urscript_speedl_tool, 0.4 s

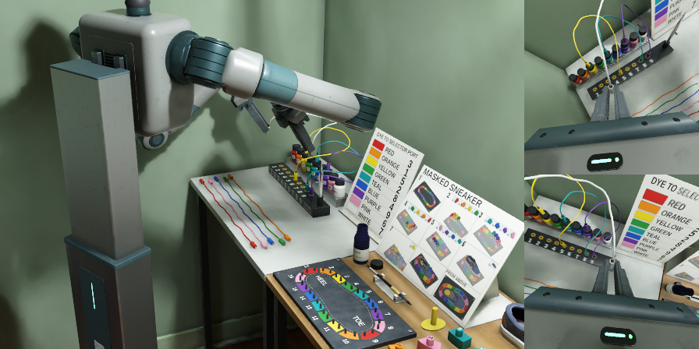R 147 746 1991, 45 87 23, 52 -4 -86, 12. L 6 761 2242, 53 84 7, -6 11 -99, 11. Base. Camera 1813, 0 39 92, 100 1 0

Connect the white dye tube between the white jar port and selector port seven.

speedl(in_tool([0.187, -0.051, 0.147, -0.30, 0.45, 0.62]), a=5) # right
rq_move(255) # right
speedl(in_tool([0.119, -0.015, 0.068, 0.07, 0.48, -0.39]), a=5) # left
rq_move(255) # left
set_base([0.000, 0.000, 0.000])
